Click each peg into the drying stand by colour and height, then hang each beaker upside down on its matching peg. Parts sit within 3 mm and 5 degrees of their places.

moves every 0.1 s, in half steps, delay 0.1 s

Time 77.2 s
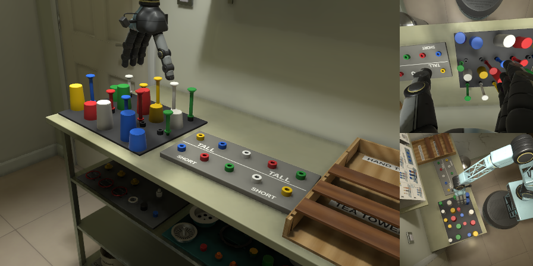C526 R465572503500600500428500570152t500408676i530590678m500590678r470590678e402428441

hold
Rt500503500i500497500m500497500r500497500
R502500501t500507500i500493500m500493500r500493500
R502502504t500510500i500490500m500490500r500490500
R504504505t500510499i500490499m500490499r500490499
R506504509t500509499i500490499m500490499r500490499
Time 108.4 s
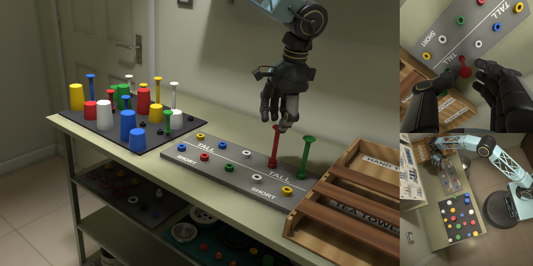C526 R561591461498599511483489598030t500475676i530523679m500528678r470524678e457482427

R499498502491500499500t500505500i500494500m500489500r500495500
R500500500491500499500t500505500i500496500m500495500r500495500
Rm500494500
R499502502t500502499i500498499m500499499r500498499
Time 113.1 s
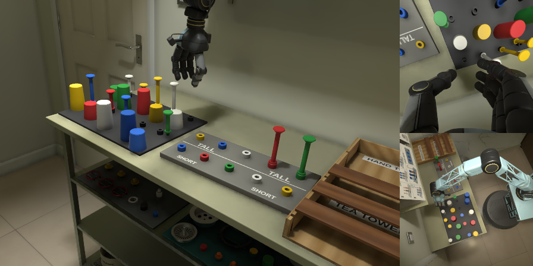C526 R492590543493599510444488582042t500466676i530532678m500532678r470532678e432459463

R440516571502494501500
R451512557502496501500
R469508537
R480504523
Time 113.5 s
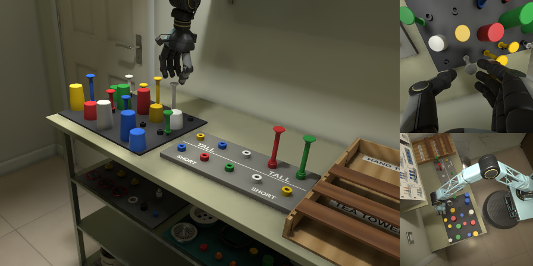C526 R483593554492599510441487580042t500466676i530532678m500532678r470532678e430460469

R491502511
hold
hold
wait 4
R500520500
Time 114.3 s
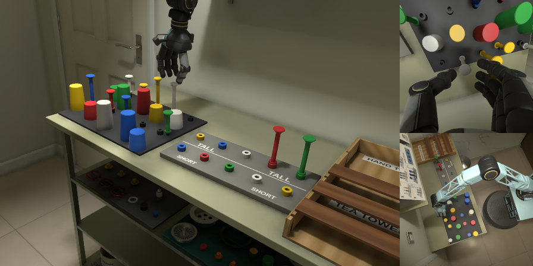C526 R481593556492599510441487580042t500466676i530532678m500532678r470532678e430460471

R500540500
R500548500
R500540500t500501500i500499500m500499500r500499500
R498526499t500505500i500495500m500495500r500495500
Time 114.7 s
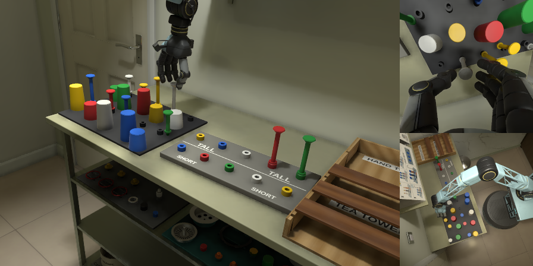C526 R481601556492599510441487580042t500466676i530532678m500532678r470532678e432464473

R499516497t500508500i500492500m500492500r500492500
Rt500511500i500490500m500490500r500490500
Rt500512500i500489500m500489500r500489500
Rt500505500i500497500m500497500r500497500
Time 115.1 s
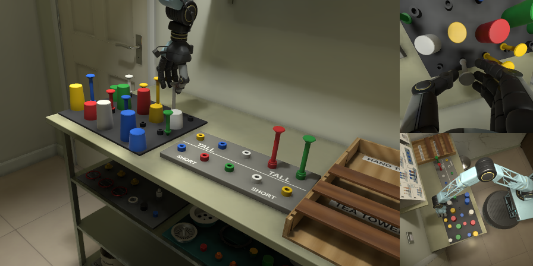C526 R481603556492599510441487580025t500474676i530523678m500523678r470523678e433465473

Rt500504499i500498500m500498500r500498500
Rt500501500i500499500m500499500r500499500
Rt500504500i500495500m500495500r500495500
hold
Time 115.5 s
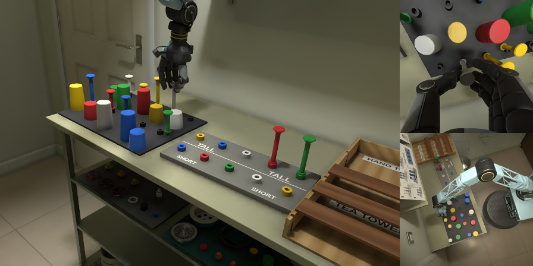C526 R481603556492599510441487580017t500479675i530519678m500520678r470520678e433465473

Rt500501500i500500499m500499500r500500499
R500498500t500505498i500499499m500497498r500499499
R500490500t500511495i500496498m500494497r500496498
R500476500t500513494i500494498m500492497r500494498
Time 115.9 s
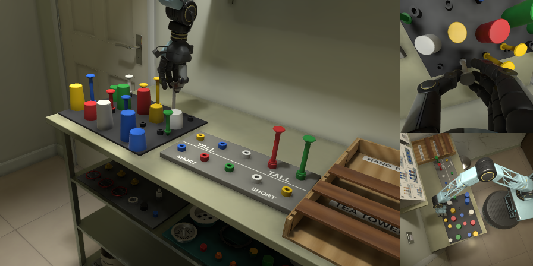C526 R481603556492599510441487580014t500481675i530517677m500519678r470517677e433465473

R504458493m500492497
R513444484t500508497i500497499m500490497r500497499
R529440462i500498500r500498500
R545446441
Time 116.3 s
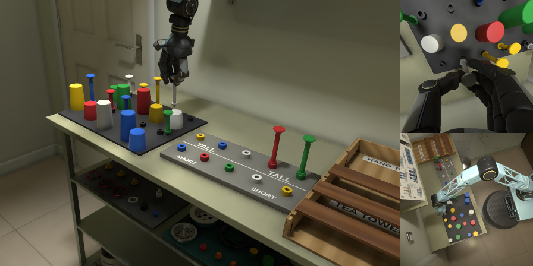C526 R482594554493599511441487580009t500486673i530511675m500519677r470511675e431460469

R560458422m500489497
R566470412t500508497i500499500r500499500
R569482409
R570490407i500499500m500488497r500499500
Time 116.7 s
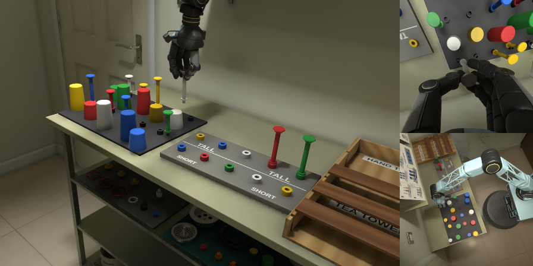C526 R495586538493599511441487580009t500486673i530510675m500519678r470510675e433457457

R570498407500502500500
R572506406t500509497i500499500m500488496r500499500
R572510406498502499500
R570514407m500488496
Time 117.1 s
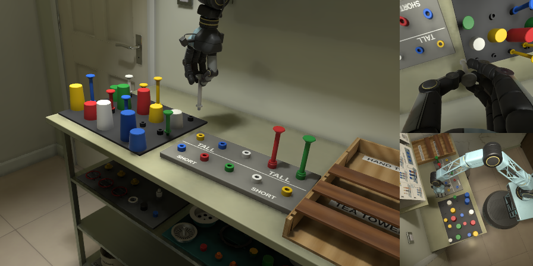C526 R507586521493599511442487580009t500486674i530509675m500518678r470509675e437458449

R569514409500502500500
R569514409500502500500t500508497
R571512408t500507498
R569514409498502499500t500506498i500501500r500501500
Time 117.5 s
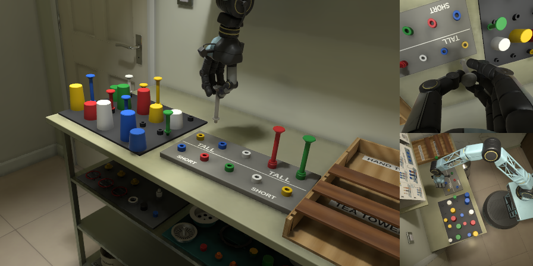C526 R524589499493599511443487581009t500486674i530509675m500518678r470509675e444464438

R569514409
R565516414t500506498i500501501m500489497r500501501
R556518424t500505499
R545516441
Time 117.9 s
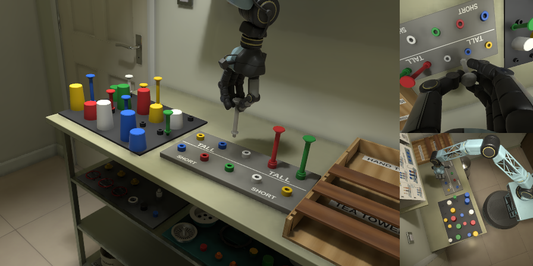C526 R536592483493599510443487581009t500485674i530510676m500518678r470510676e449469431

R531510460m500491497r500501500
R518506476t500504498i500501500m500492497
R508502488t500502500i500502501m500493498r500502501
Rt500501500i500503501r500502501
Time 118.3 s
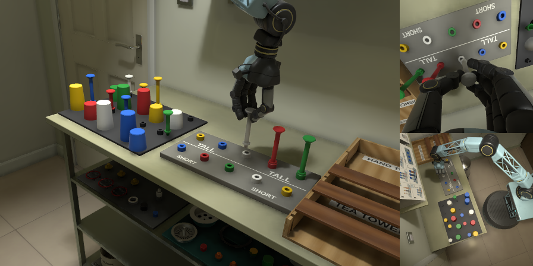C526 R544594473493599510443487582010t500485675i530510676m500518678r470511676e452474427

Rr500502501
Rt500501499m500494498
Rr500502500
Ri500501500
R500500500t500503499m500493498r500501500
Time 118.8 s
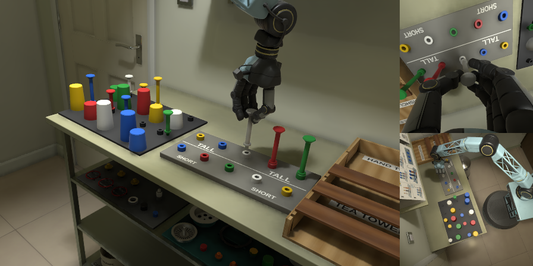C526 R544594473493599510443488582011t500483675i530513677m500518678r470514677e452474427

Rt500505499i500499500m500492498r500498500
Rt500508497i500497499m500491497r500497499
Rr500497499
R500500500t500506498m500492497
R501508498502500501500t500504499i500500501
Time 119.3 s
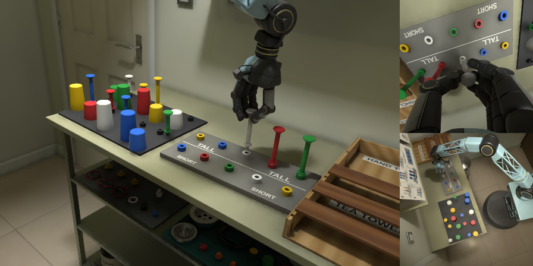C526 R544594473493599510443488582010t500484675i530511677m500518678r470511676e452474427

R500514496503500499500i500501500r500501500
R500518496m500493498
R498514499t500503499i500501500r500501501
R500512500
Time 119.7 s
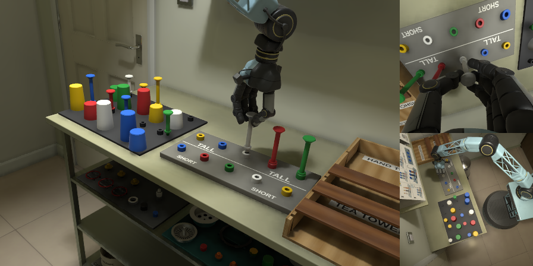C526 R544598473493599511443487581010t500484675i530511677m500518679r470512677e453475426

R500508500m500492497
Rm500493498
Rt500502499
R500502500r500501500
Rt500502500i500501500
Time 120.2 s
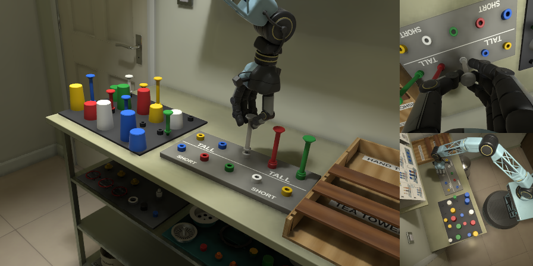C526 R544599473493599511443487581010t500484675i530512677m500517678r470513677e453476426

hold
Rt500504499i500499500m500492498r500499500
Rt500506498m500492497r500498499
R501504498502500501500t500512495i500496498m500488495r500495498
R502506497503500502500t500516493i500493497m500486494r500493497
R503510495503500502500m500485495
R502514497503500502500m500484494
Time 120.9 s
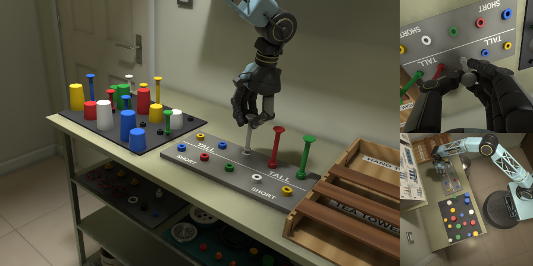C526 R544599472493599513444485581008t500487674i530507675m500518678r470507675e454477425

R501516498t500512495m500482494
R498520499
R499518502
R497518501
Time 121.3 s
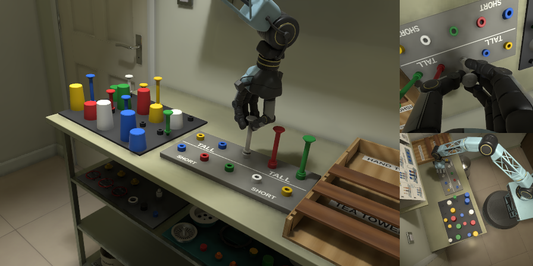C526 R544601472492599514444484581007t500488674i530505674m500519678r470505674e455478424

hold
hold
hold
hold
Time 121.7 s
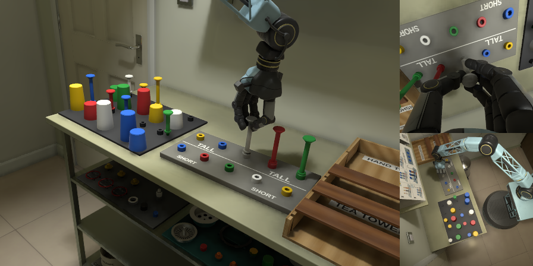C526 R544601472492599514444484581007t500488674i530505674m500519678r470505674e455479424

hold
R497520501t500512495i500499500m500480493r500499500
R497524501
R497526501t500515493m500485496
R497526501
hold
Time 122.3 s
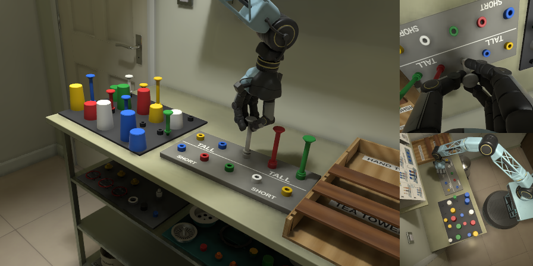C526 R544602472492599515444484581007t500490673i530504674m500521678r470505674e455479424

R499518502
hold
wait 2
R496508502t500506497m500491498
R496502502t500499500m500499500
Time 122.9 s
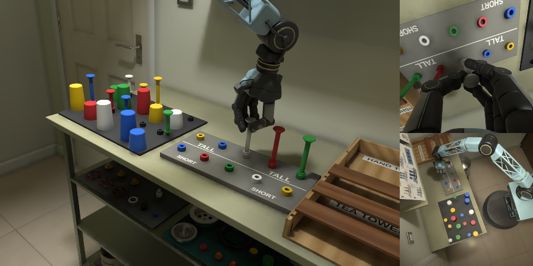C526 R544602472492599515444483581007t500491672i530504674m500521678r470505674e455479424

Ri500501500m500501500r500501500
R499502502
R499502502t500499500i500502500r500502500
Ri500502500m500501500r500502500
Rt500494501i500506501m500504500r500506501
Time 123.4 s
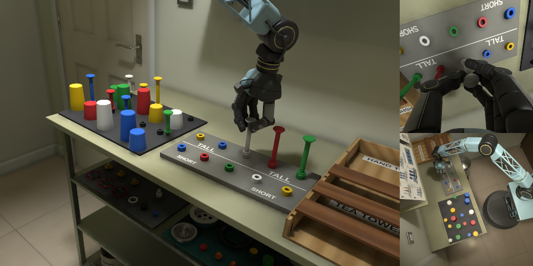C526 R544602472492599514444484581011t500489673i530505674m500523679r470506674e455479424

Rt500487501i500514502m500508499r500514502
Rt500482502i500517503m500508499r500517503
Rt500487502i500514502m500504499r500514502
Rt500493502i500509502m500501500r500508502
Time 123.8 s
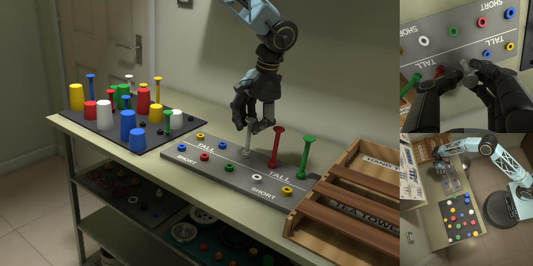C526 R544603472492599514444484581031t500476674i530520677m500531678r470520677e455479424

Rm500498500r500504501
R500498500t500497501i500505501m500500501r500505501
R500490500t500494500i500507500m500503500r500507500
R500478500m500503500
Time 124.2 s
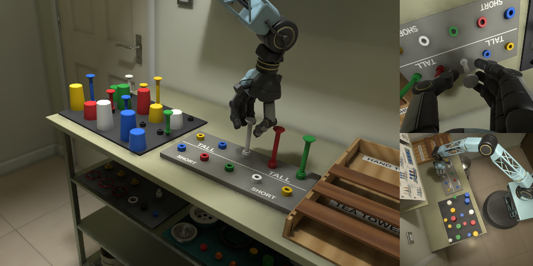C526 R544603472492599514444484581035t500471676i530526678m500530678r470526678e455479424

R499456502m500501500
R496440502
R489434514
R478440526
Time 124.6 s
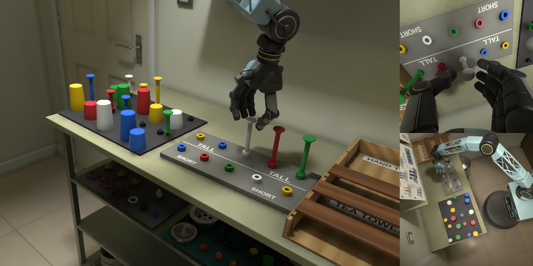C526 R544593472492599514444484581043t500466676i530532678m500532678r470532678e452473424

R460450550
R445458567
R433468578
R430478583497500501500
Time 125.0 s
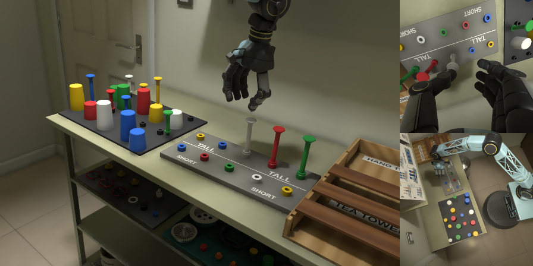C526 R535583483492599514444484581043t500466676i530532678m500532678r470532678e445463429

R429490588
R428498589
R429504588
R429510585
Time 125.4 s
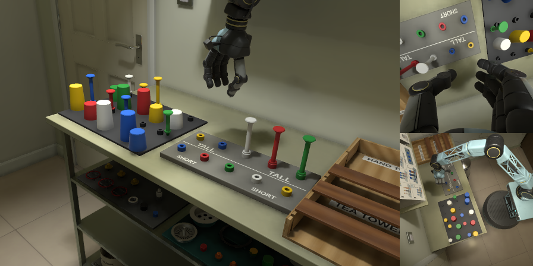C526 R520581501492599513444485581043t500466676i530532678m500532678r470532678e439457438

R430518586
R427522586500498500500
R429522585
R430520586498500499500
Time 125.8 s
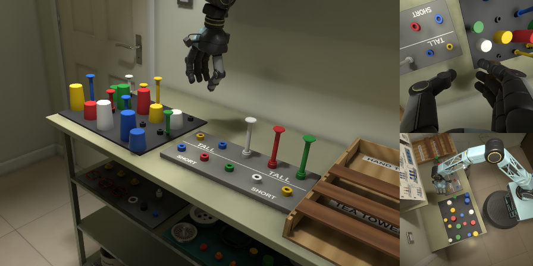C526 R505585519492599512443485581043t500466676i530532678m500532678r470532678e435455448

R430518586
R429516588
R427512586
R427510586500498500500
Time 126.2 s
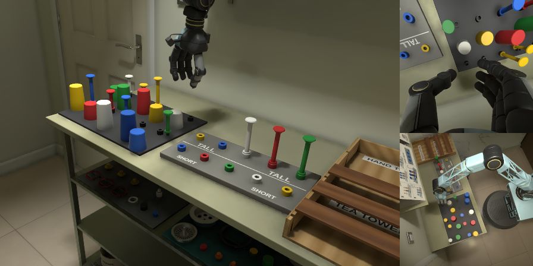C526 R493588535493599511444486581043t500466676i530532678m500532678r470532678e432455456

R427512586
R429512585
R431512584500500500500
R433510581
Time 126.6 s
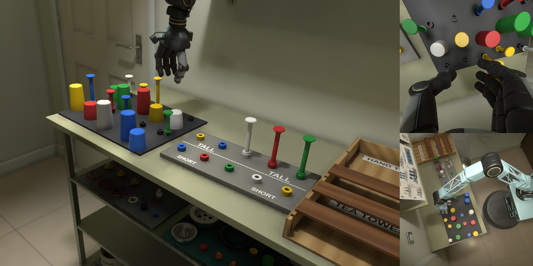C526 R476591554493599511443487581043t500466676i530532678m500532678r470532678e426456471

R443510570500500500500
R455508554
R472504536500500500500
R481502521
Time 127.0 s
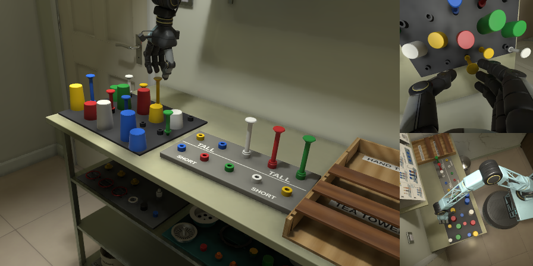C526 R465593568493599510443487581043t500466676i530532678m500532678r470532678e423458479

R492502509
hold
R500500500
hold
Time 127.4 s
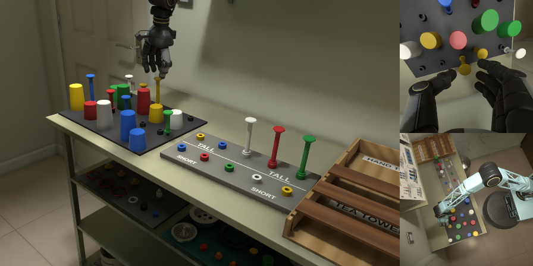C526 R464593570493599510443487581043t500466676i530532678m500532678r470532678e422458480

hold
hold
R501500498
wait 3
R500520500
